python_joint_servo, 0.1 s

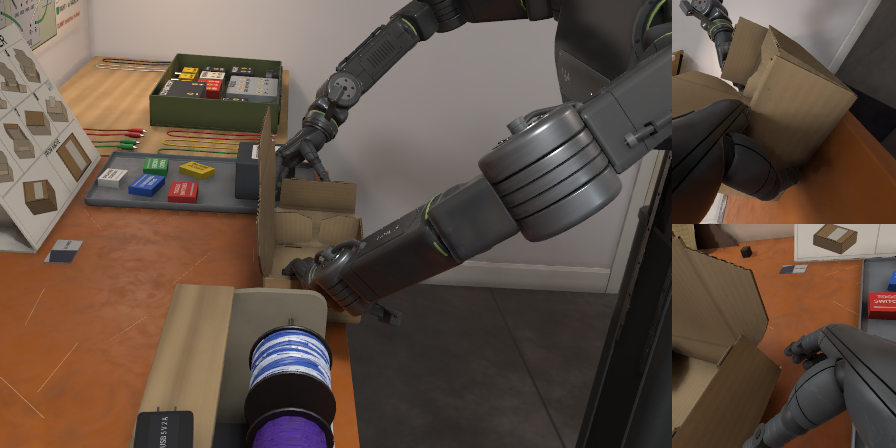R joints 69 61 -105 97 115 -15 26, 495 -181 86, -19 74 -65, 97 4 -24, 81, tips 13 -10 103, 17 89 104, 4 89 105, -10 90 102, -24 88 86. L joints 72 42 -120 88 15 14 24, 489 93 14, 36 -26 -89, 4 96 -27, 5, tips 11 -31 103, 17 -48 104, 3 -49 105, -11 -52 102, -23 -55 92. Torso joints 743. Base. Camera 535 980 563, -8 -90 -42, -99 5 9
right.servo_j([1.211, 1.062, -1.838, 1.692, 2.007, -0.253, 0.451])
right.gripper.move(0.081)
right.move_thumb(0.013, -0.010, 0.103)
right.move_index(0.017, 0.089, 0.104)
right.move_middle(0.004, 0.089, 0.105)
right.move_ring(-0.010, 0.090, 0.102)
right.move_little(-0.024, 0.088, 0.086)
left.servo_j([1.251, 0.725, -2.100, 1.537, 0.262, 0.247, 0.414])
left.gripper.move(0.005)
left.move_thumb(0.011, -0.031, 0.103)
left.move_index(0.017, -0.048, 0.104)
left.move_middle(0.003, -0.049, 0.105)
left.move_ring(-0.011, -0.052, 0.102)
left.move_little(-0.023, -0.055, 0.092)
torso.move(0.743)
base.move(0.000, 0.000, 0.000)

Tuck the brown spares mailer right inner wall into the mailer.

right.servo_j([1.228, 1.072, -1.843, 1.708, 1.960, -0.261, 0.409])
right.gripper.move(0.080)
right.move_thumb(0.013, -0.005, 0.104)
right.move_index(0.017, 0.084, 0.105)
right.move_middle(0.004, 0.084, 0.105)
right.move_ring(-0.010, 0.085, 0.102)
right.move_little(-0.024, 0.084, 0.088)
left.servo_j([1.246, 0.721, -2.099, 1.531, 0.263, 0.251, 0.414])
left.gripper.move(0.000)
left.move_thumb(0.014, -0.050, 0.095)
left.move_index(0.017, -0.039, 0.100)
left.move_middle(0.004, -0.043, 0.102)
left.move_ring(-0.010, -0.049, 0.101)
left.move_little(-0.023, -0.053, 0.092)
